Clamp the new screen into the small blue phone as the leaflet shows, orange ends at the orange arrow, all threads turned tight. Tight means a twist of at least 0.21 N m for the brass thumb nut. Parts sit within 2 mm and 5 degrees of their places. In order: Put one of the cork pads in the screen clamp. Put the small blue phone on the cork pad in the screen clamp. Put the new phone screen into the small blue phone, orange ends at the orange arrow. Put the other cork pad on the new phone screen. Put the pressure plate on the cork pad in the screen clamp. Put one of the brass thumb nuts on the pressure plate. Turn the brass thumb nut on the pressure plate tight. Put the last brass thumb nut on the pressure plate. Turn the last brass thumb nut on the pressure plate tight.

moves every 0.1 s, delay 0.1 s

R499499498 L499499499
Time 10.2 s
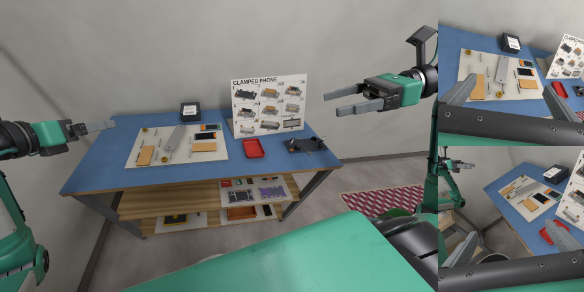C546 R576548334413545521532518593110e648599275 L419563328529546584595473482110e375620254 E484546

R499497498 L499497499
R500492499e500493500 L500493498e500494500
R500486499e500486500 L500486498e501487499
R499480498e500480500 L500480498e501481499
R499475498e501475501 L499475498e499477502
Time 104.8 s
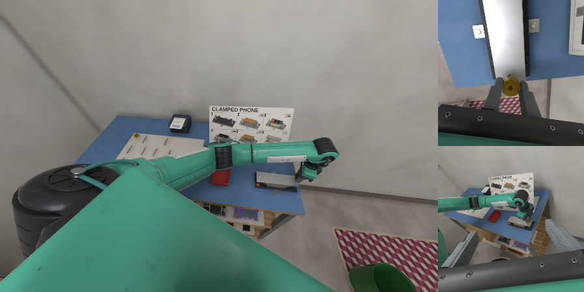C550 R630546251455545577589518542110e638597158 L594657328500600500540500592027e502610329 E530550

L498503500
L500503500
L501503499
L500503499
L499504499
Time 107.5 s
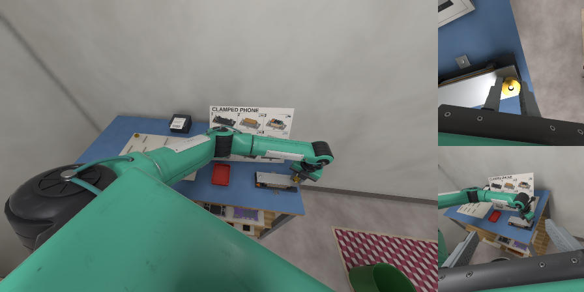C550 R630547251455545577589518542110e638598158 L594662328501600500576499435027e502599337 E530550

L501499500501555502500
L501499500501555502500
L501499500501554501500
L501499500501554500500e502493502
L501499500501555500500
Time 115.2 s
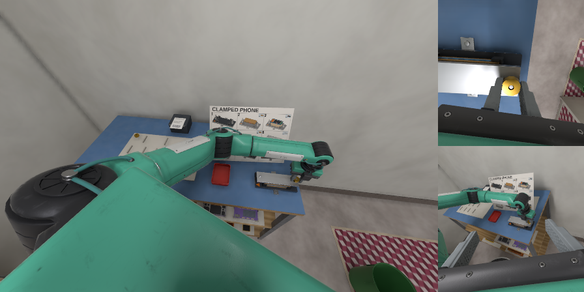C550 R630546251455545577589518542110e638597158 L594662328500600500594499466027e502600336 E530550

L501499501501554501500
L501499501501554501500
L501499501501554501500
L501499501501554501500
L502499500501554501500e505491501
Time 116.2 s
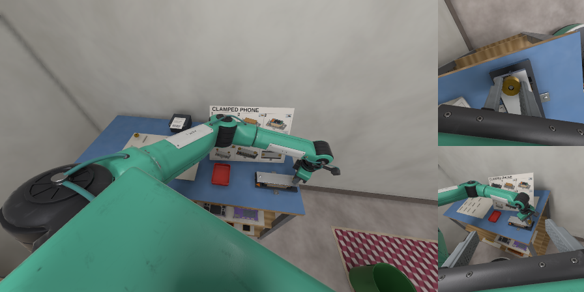C550 R630546251455545577589518542110e638597158 L594662329500600500433499426027e504589341 E530550

L501499499501554501500
L501499499501554501500e505496498
L501499498500554501500
L501499498500554501500
L500499498500555501500
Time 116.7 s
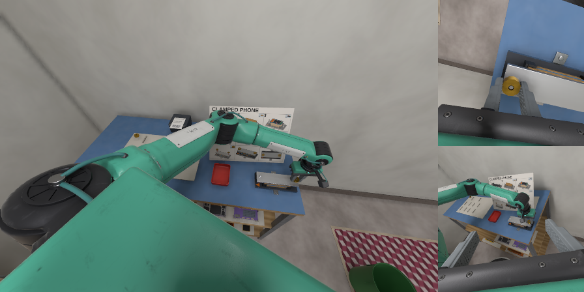C550 R630546251455545577589518542110e638597158 L594662329500600500401500514027e505585342 E530550

L500499498500555502500
L500499498501554502500
L499499499501554502500
L499499499501541501500
L499499499501519501500
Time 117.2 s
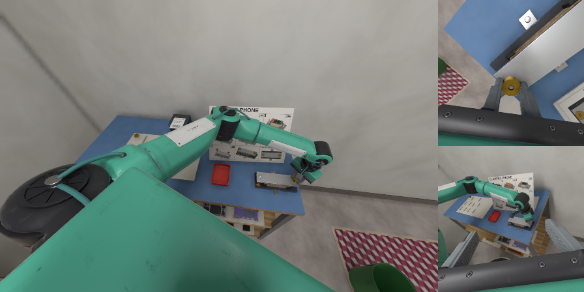C550 R630546251455545577589518542110e638597158 L594662328501600499455501590027e505582343 E530550

L499499499501505501500
hold
L499499499501500500513
hold
hold
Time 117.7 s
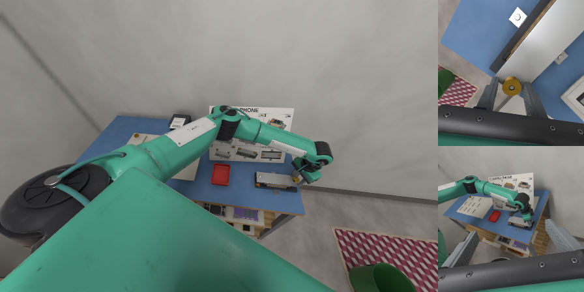C550 R630546251455545577589518542110e638597158 L594662328501600500464501593040e506581342 E530550

L498499501500486500500
L498499501500465500500
L498499500500450499500
L499499499500446499500
L498499499500446499500
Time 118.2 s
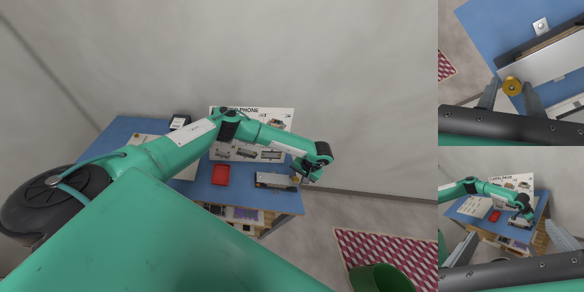C550 R629546251455545577589518542110e638597158 L594662328500600500422500563040e506582342 E530550

L499499499500446499500e498509497
L499499499500446498500
L498499500500446498500
L498499500500446499500
L498499499500446499500
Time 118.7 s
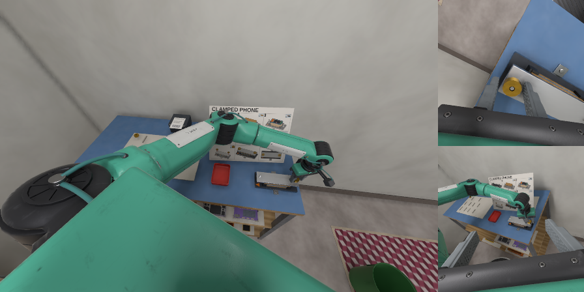C550 R630546251455545577589518542110e638597158 L594662328500600500405500470040e504586342 E530550

L499499499500446499500
L499499499500446498500
L499499499500446499500
L499499500500446499500e500513494
L499499500500446499500
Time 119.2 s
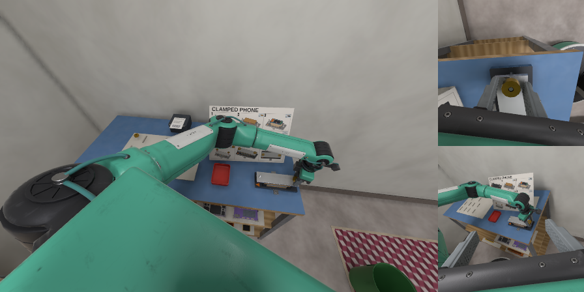C550 R630546251455545577589518542110e638597158 L594662328500600500481500402040e504591340 E530550

L498500499500446499500
L499499500501446498500
L498499499501446499500
L498499500500446499500
L499499499500446499500
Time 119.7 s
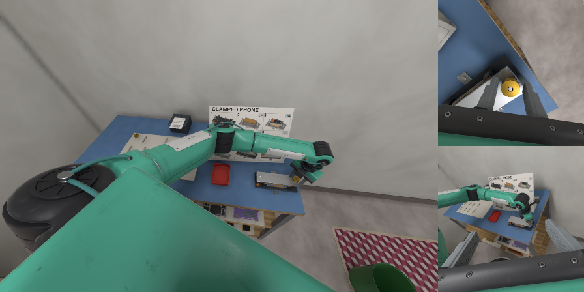C550 R630546251455545577589518542110e638597158 L594662328500600500564500423040e503595338 E530550

L499499499500447499500
L499498499500447499500
L498499500500446499500
L498500500500446499500
L499499500500446499500
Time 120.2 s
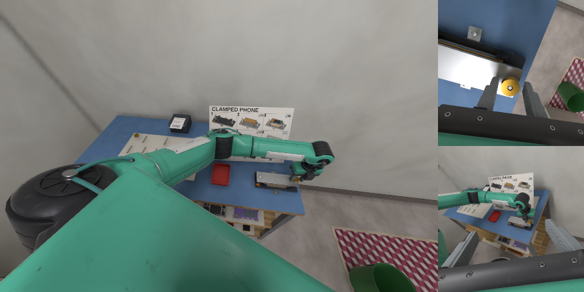C550 R630546251455545577589518542110e638597158 L594662328500600500599500510040e502601336 E530550

L498499499500446499500
L499499499501446499500
L499500499501446499500e502515487
L499499500500459499500
L498499499500481500500
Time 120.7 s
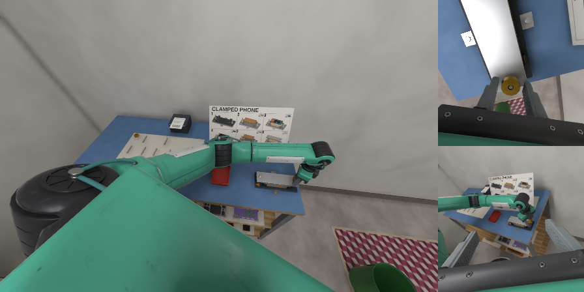C550 R630546251455545577589518542110e638597158 L594662328500600500548500588040e502607331 E530550

hold
L499499500500500500475
hold
hold
hold
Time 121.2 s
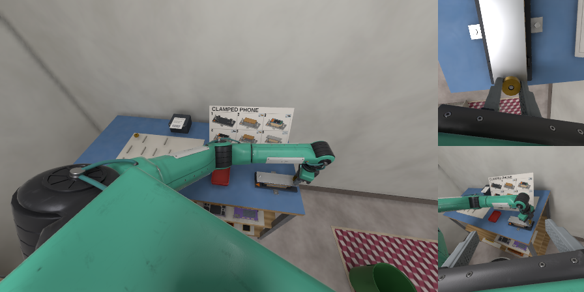C550 R630546251455545577589518542110e638597158 L594662328500600500540500592027e502609330 E530550

hold
L498499500500514500500
L499499500500535500500
L499499500500549500500
L499499500500554501500
L499499501501554501500
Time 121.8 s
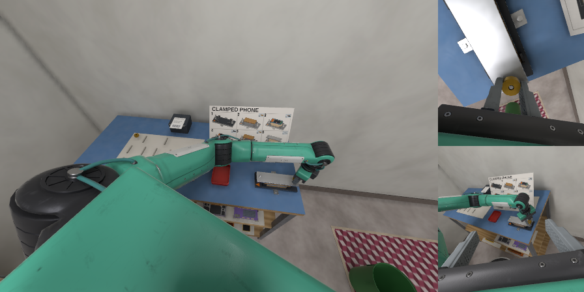C550 R630546251455545577589518542110e638597158 L594662328500600500574500568027e502606333 E530550

L499499501501554501500
L499499501500555501500
L500499501500555501500
L500499501501555501500
L500499501501555501500
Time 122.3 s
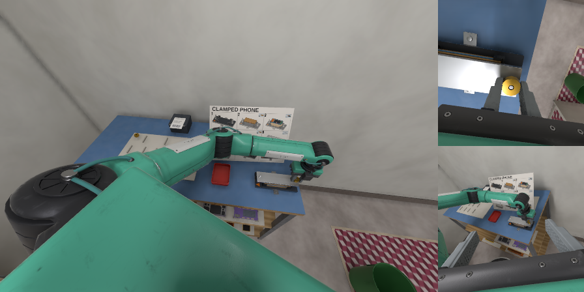C550 R630546251455545577589518542110e638597158 L594662328500600499597499476027e502599337 E530550

L501499501501554501500e505490502
L501499501501554501500
L501499501501555501500
L501499501501555501500
L502499500501555501500
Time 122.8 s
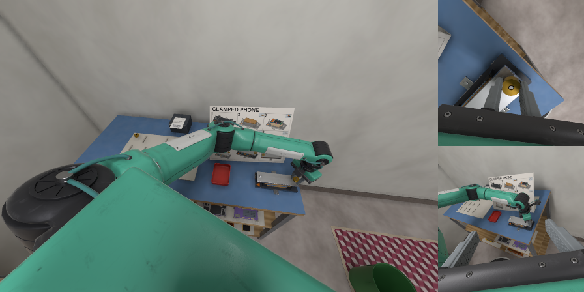C550 R630546251455545577589518542110e638597158 L594662328500600499534499406027e503594340 E530550

L502499500501555500500
L502499500501555500500
L502499500501555500500
L502499499501555500500
L501499499501554501500e504495499
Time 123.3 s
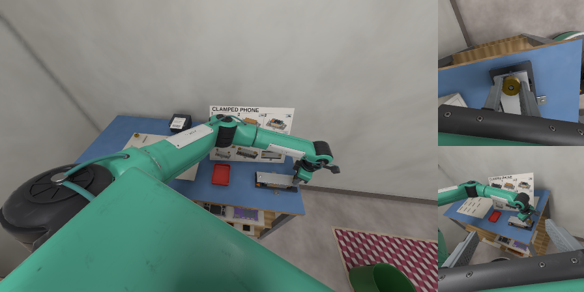C550 R630546251455545577589518542110e638597158 L594662329500600499441499419027e504588341 E530550

L501499499501554501500
L501499499500555501500
L501499498500555501500
L501499498500555501500
L500499498500555501500
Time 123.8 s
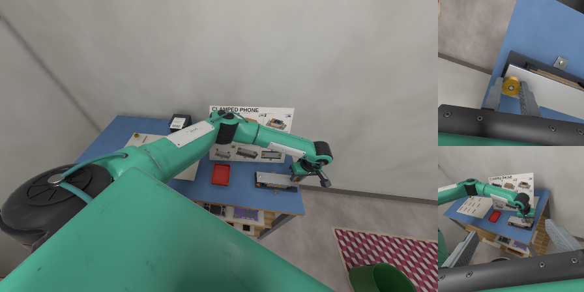C550 R630546251455545577589518542110e638597158 L594662329500600500400500504027e505585342 E530550

L500499498500555502500
L500499499501555502500
L499499499501554502500
L499499499501540501500
L499499499501520501500
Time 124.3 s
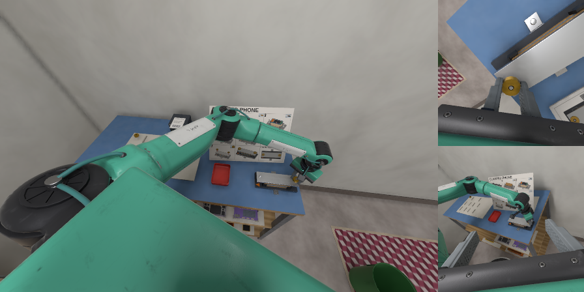C550 R630546251455545577589518542110e638597158 L594662328501600499448501586027e506581343 E530550

hold
hold
L499499499501499500513
hold
hold
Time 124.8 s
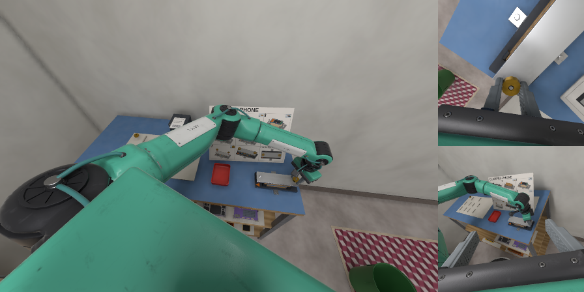C550 R630546251455545577589518542110e638597158 L594662328501600499464501593033e506581343 E530550

hold
hold
L498499501500487500500
L498499500500466500500
L498499499500451499500
